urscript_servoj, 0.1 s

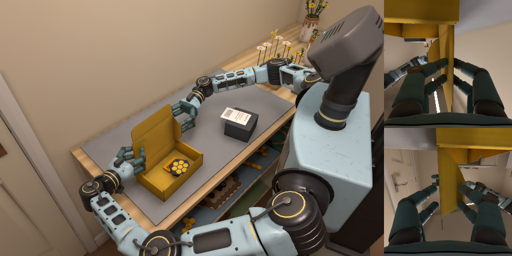R joints 55 56 -72 87 -22 53 -8, 514 -110 160, 11 98 -18, -99 11 0, 39, tips 19 -28 131, 19 27 132, -19 28 131, -19 -27 131. L joints 61 33 -71 56 -28 69 -10, 568 61 146, -4 -98 -17, 100 -4 3, 0, tips 18 10 128, 19 -5 126, -19 -8 128, -19 9 129. Torso joints 677. Base. Camera 148 548 846, 30 -66 -69, -91 -42 0
servoj([0.9598, 0.9833, -1.2521, 1.5255, -0.3837, 0.9188, -0.1381]) # right
rq_move(166) # right
set_thumb([0.019, -0.028, 0.131]) # right
set_index([0.019, 0.027, 0.132]) # right
set_middle([-0.019, 0.028, 0.131]) # right
set_ring([-0.019, -0.027, 0.131]) # right
servoj([1.0623, 0.5749, -1.2354, 0.9840, -0.4872, 1.2102, -0.1769]) # left
rq_move(255) # left
set_thumb([0.018, 0.010, 0.128]) # left
set_index([0.019, -0.005, 0.126]) # left
set_middle([-0.019, -0.008, 0.128]) # left
set_ring([-0.019, 0.009, 0.129]) # left
set_torso([0.677])
set_base([0.000, 0.000, 0.0000])

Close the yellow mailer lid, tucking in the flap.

servoj([0.9564, 0.9873, -1.2506, 1.5358, -0.3876, 0.9088, -0.1479]) # right
rq_move(167) # right
set_index([0.019, 0.028, 0.132]) # right
set_middle([-0.019, 0.029, 0.131]) # right
servoj([1.0572, 0.5827, -1.2313, 0.9994, -0.4898, 1.1998, -0.1921]) # left
set_thumb([0.019, -0.013, 0.115]) # left
set_index([0.019, 0.027, 0.098]) # left
set_middle([-0.019, 0.026, 0.103]) # left
set_ring([-0.019, -0.025, 0.103]) # left
set_base([0.000, 0.000, 0.0002])
